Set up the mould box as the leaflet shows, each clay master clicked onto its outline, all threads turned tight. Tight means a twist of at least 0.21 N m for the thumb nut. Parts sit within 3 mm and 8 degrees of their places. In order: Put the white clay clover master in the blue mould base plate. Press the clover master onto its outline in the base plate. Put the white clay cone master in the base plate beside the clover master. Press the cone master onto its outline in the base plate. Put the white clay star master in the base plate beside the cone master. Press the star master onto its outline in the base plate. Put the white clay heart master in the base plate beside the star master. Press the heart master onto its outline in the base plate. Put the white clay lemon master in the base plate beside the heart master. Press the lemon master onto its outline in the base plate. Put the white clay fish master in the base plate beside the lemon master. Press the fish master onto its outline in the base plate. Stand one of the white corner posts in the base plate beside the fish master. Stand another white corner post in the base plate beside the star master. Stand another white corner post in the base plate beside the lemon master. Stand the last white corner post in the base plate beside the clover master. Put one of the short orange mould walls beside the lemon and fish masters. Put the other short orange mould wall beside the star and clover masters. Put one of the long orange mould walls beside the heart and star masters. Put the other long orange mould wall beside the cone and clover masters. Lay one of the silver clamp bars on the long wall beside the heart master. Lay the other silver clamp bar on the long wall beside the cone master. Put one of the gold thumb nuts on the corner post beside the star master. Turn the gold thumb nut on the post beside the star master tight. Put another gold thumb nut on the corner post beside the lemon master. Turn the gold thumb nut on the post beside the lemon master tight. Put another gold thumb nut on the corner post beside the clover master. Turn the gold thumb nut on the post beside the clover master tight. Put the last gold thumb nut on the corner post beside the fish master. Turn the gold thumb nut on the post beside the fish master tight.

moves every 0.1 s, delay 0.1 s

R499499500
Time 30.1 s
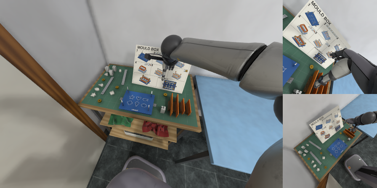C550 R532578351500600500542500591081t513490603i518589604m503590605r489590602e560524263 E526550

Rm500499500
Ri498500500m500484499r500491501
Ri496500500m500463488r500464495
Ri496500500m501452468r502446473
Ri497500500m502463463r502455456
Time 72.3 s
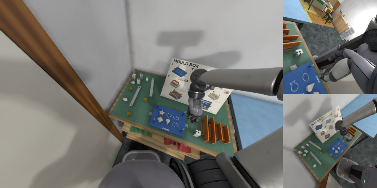C554 R563613297500600500497500400032t513509604i513569605m505536562r492534555e587528266 E500554

B497502539
B496503553
B496503562
B495503568
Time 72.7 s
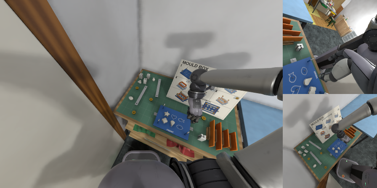C554 R563613297500600500497500400032t513509604i513569605m505536562r492534555e586528268 E500554

B495503571
B495503570
R499499499 B496503564
B496503554
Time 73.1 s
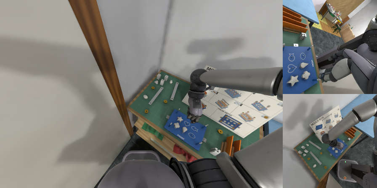C554 R563613297500600500497500400032t513509604i513569605m505536562r492534555e586528267 E500554

B497502541
B498501525
B499501510
hold
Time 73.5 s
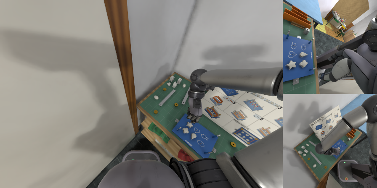C554 R563613297500600500497500400032t513509604i513569605m505536562r492534555e588528266 E500554

hold
hold
hold
R499502500
R499508500e500509500
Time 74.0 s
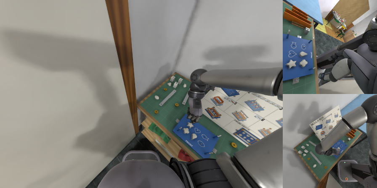C554 R563613297500600500497500400032t513509604i513569605m505536562r492534555e588528266 E500554

R499518500e500518500
R499527500e500527501
R499534499e500531502
R499533499e501532502
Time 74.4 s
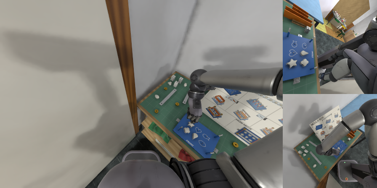C554 R563613297500600500497500400032t513509604i513569605m505536562r492534555e588530266 E500554

R499531499e501530501
R499527500e500528500
R499525500e500527499
R499520500e500525496
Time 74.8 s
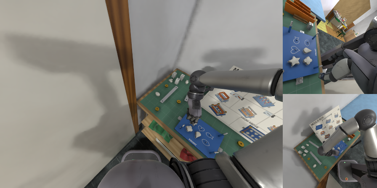C554 R563614296500600500497500400032t513509604i513569605m505536562r492534555e588529266 E500554

hold
hold
hold
hold
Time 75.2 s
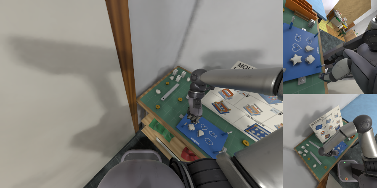C554 R563613297500600500497500400032t513509604i513569605m505536562r492534555e588528265 E500554

R499501501500501500500
R500500507500507500500
R500500515500514500500
R500500526500525500500
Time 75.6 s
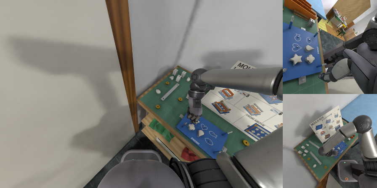C554 R563613298499600500493500400032t513509604i513569605m505536562r492534555e588528266 E500554

R500500535500533500500
R500500542500540500500
R500500544500542500500
R500500545500543500500
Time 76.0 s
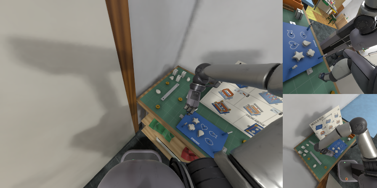C554 R563613310499600500454500411032t513509604i513569605m505536562r492534555e587532271 E500554

R500499545500544499500
R500499546500544499500
R500499546500544500500
R501500545501543500500
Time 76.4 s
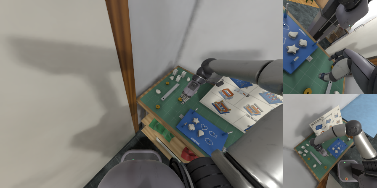C554 R563613323500600499422500438032t513509604i513569605m505536562r492534555e586534275 E500554

R501500545501543500500
R501499545501544500500
R500499545500544500500
R500499545500544500500
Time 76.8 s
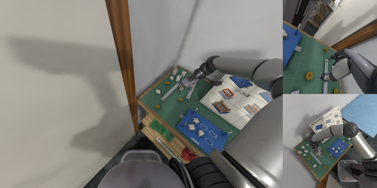C554 R564613337500600500402500480032t513509604i513569605m505536562r492534555e585537278 E500554

R500499545500544500500
R500499545501544500500
R500499545501543500500
R501499546501543500500
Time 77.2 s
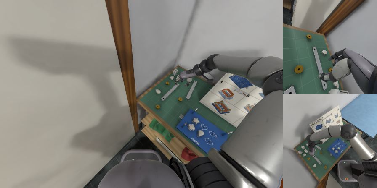C554 R564613351500600499404500528032t513509604i513569605m505536562r492534555e583538281 E500554

R500499545501543500500
R500499545500544500500
R500499545500544499500
R500499545500544499500
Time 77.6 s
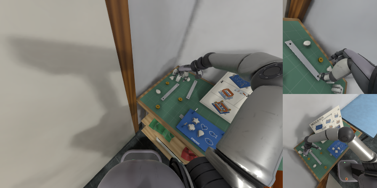C554 R564613368500600499431501573032t513509604i513569605m505536562r492534555e575537286 E500554

R500500545501544499500
R500501545501544499500
R500505544501543500500
R500517542501541500500
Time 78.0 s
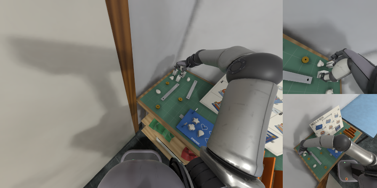C554 R565614382500600499473501596032t513509604i513569605m505536562r492534555e562538294 E500554

R499529538501536500500
R498538528501526499500
R497540517501516499500
R498532507
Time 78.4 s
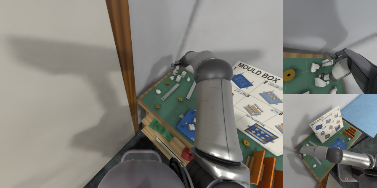C554 R565624392500600499505501600032t513509604i513569605m505536562r492534555e551550302 E500554

R499522502501504500500
R499513500
hold
R499504499
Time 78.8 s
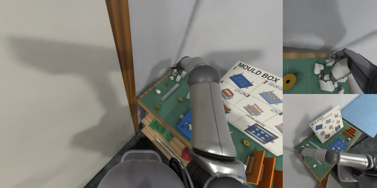C554 R564630393500600500508500600032t513509604i513569605m505536562r492534555e550555304 E500554

R499502499
hold
hold
hold
hold
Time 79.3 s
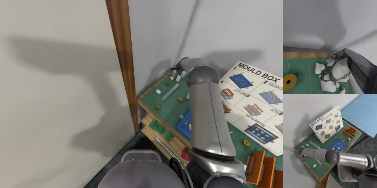C554 R564631393500600500508500600032t513509604i513569605m505536562r492534555e550555304 E500554

hold
hold
R499498499
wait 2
R500506497
R500514496500499499500t500505500i500496500
R500519495i500495500
R500517497t500505500i500495500
R500512498t500504500i500495500
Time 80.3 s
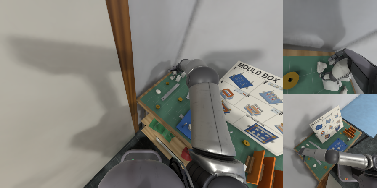C554 R565634392500600500508500600027t513512604i513567605m505536562r492534555e550556304 E500554

Rt500504500i500495500
Rt500504500
Rt500504500i500496500
R499499499t500501500i500498500
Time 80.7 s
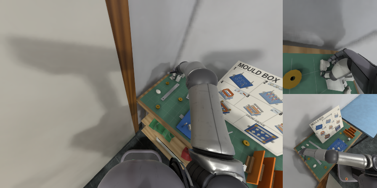C554 R565637392501600500508500600020t513516604i513561605m505536562r492534555e551558304 E500554

Rt500505499i500494499r500500499
Rt501512498i502488498m500500498r500500498
Rt501517496i502483496m500500497
R499497499r500500497
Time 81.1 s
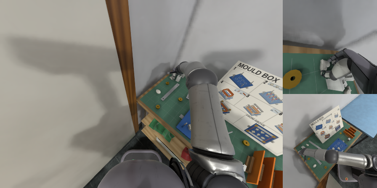C554 R565637392501600500508500600018t513517604i513560605m505536562r492534555e551558304 E500554

R499488499t501518496i502483495m500500497
R499475499m500500497r500500498
R499458497500499500500r500500498
R500445492500496500500m500500497r500500498e498460488
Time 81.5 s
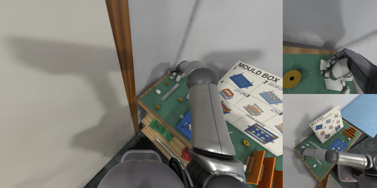C554 R565634392501600500508500600017t513518604i513559605m505536557r492534552e550554303 E500554

R502441480500491500500
R505444466500484500500m500500498r500500498
R508458450500477500500
R508473439500471500500t502517496m500501498r500501498
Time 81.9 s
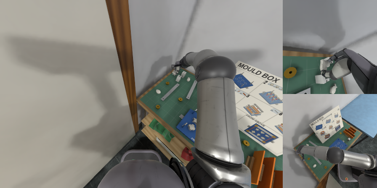C554 R567616385501600500497500600017t513518604i513559605m505536555r492534549e556537295 E500554

R507486432500467500500
R506493430500464501500
R507497429500464501500
R507498429500464501500r500501499
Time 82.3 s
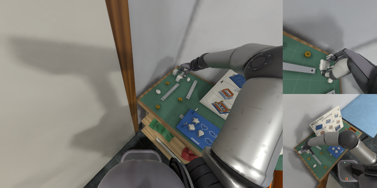C554 R570612365501600500464500593018t513518604i513559605m505537553r492535548e575528280 E500554

R508499428500464500500
R508500430499465500500
R507501435499468500500
R507501444499472500500
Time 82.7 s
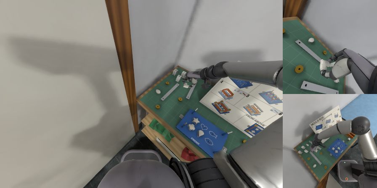C554 R572611346501600501435500576018t513518604i513559605m505537553r492536547e586528267 E500554

R505501456499478500500
R504501469499485500500
R503500481499491500500
hold
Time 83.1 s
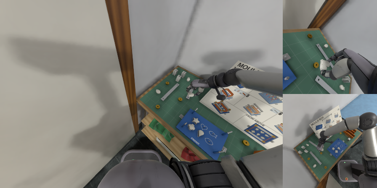C554 R575611330500600501417500555018t513518604i513559605m505537553r492536547e593529256 E500554

hold
hold
hold
hold
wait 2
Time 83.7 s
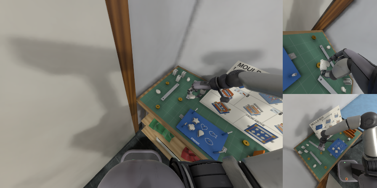C554 R575612329500600500415500553018t513518604i513559605m505537553r492536547e593529255 E500554

R499500500
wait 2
B497499500
B486494500
B472488500
R501498496 B459483499
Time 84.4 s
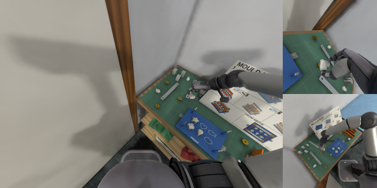C555 R576612328501600499415501553018t513518604i513559605m505537553r492536547e594529253 E500554

B451480498
B447479498
B448479499
B455481499
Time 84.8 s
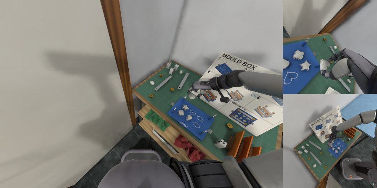C554 R575612329500600500415500553018t513518604i513559605m505537553r492536547e592529259 E500554

B465486499
B478492499
hold
hold
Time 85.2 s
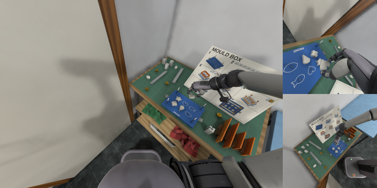C554 R575611329500600501415500553018t513518604i513559605m505537553r492536547e593529257 E500554

hold
hold
hold
hold
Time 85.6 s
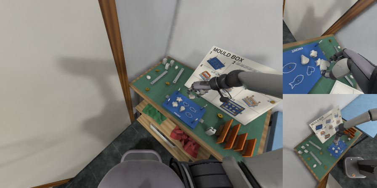C554 R575612329500600500415500553018t513518604i513559605m505537553r492536547e593529256 E500554

hold
hold
R500507501500498500500
R501516501500497500500
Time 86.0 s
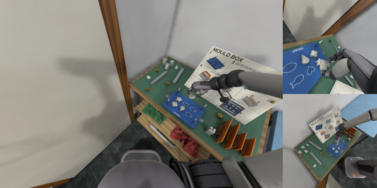C554 R575612329500600500415500553018t513518604i513559605m505537553r492536547e593530256 E500554

R501530501
R501540501
R500542500
R500537500
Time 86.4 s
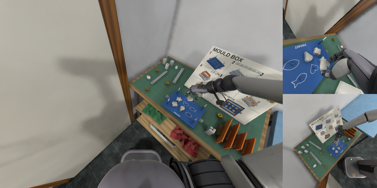C554 R576623329500600500414500551018t513518604i513559605m505537553r492536547e596536260 E500554

R499528499500500500500
R499518499
R499511499
R499506500t503518496r500501500
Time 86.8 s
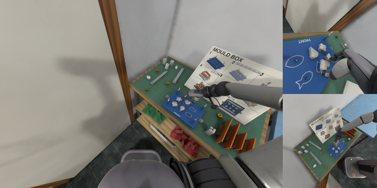C554 R576630329500600500414500551018t513518604i513559605m505537553r492536547e598540262 E500554

hold
R499501500
hold
hold
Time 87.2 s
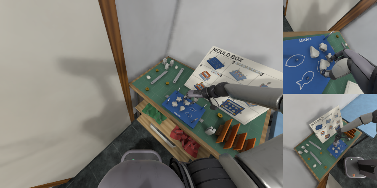C554 R576631329500600500414500551018t515518605i513559605m505537553r492537547e598541262 E500554

hold
R499501500500497500500
R499502501500495500500t500517495
R500504501
R500506501
R499506500
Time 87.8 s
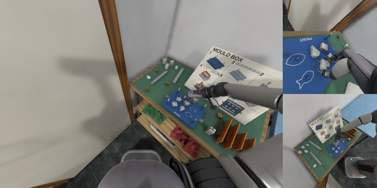C554 R576632329500600500412500548018t514518604i513559605m505537553r492537547e598542264 E500554

R499506499
R499504500
R499502500
hold
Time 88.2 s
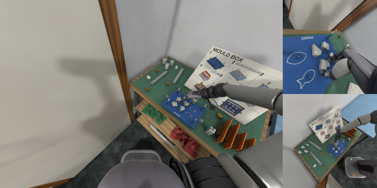C554 R576634329500600500412500547018t514518604i513559605m505537553r492537547e599543264 E500554

hold
Rt500513497i501487497
Rt500504499i500496499
Rt500499500i500501500
Rt500498500i500502500
Rt500497500i500503500
Rt500496500i500504500
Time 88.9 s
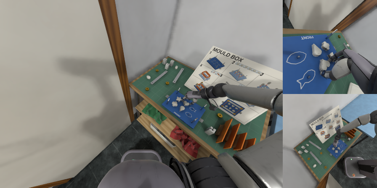C554 R576634329500600500412500547022t514515604i513562605m505537553r492537547e599544264 E500554

Rt499496500i500505500m500499504r500498504
Rm500500505r500497505
Rm500500506r500498505
Rm500500505r500499505
